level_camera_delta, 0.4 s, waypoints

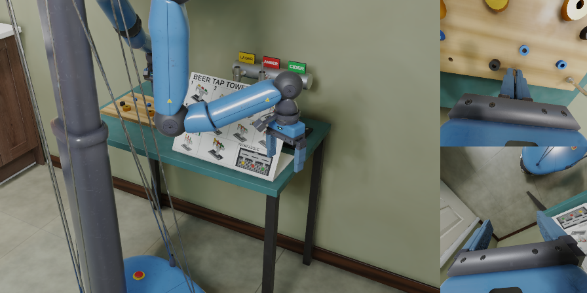R 176 739 1196, 2 100 0, -64 1 76, 94. L -282 919 2033, 0 100 -1, -87 0 49, 7. Base. Camera 969, 0 50 86, 100 1 0

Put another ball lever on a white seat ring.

R500500500 L500491500500500500493 B500500500
